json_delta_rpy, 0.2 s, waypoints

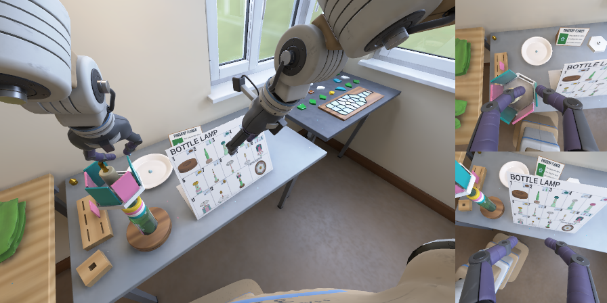R 379 -168 390, 38 18 -91, 42 -91 0, 46, tips 0 -31 146, 0 31 147. L 457 109 380, 46 12 -88, 22 -97 -2, 17, tips 0 16 146, 0 -18 146. Base. Head -20 45. Camera 97 -30 678, 66 -24 -71, -34 -94 0

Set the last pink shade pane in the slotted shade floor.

{"right": {"position": {"x": 0.1, "y": 0.3, "z": 0.0}, "rotation": {"roll": -0.1, "pitch": 0.0, "yaw": 0.0}, "thumb": {"thumb_x": 0.0, "thumb_y": 0.1, "thumb_z": 0.0}, "index": {"index_x": 0.0, "index_y": 0.8, "index_z": -0.1}}, "left": {"position": {"x": 21.7, "y": 43.2, "z": 14.9}, "rotation": {"roll": -1.5, "pitch": 0.1, "yaw": 0.0}, "grip": 0.15, "thumb": {"thumb_x": 0.0, "thumb_y": 2.7, "thumb_z": 0.0}, "index": {"index_x": 0.0, "index_y": 0.2, "index_z": 0.0}}, "head": {"pan": 0.1, "tilt": 0.0}}
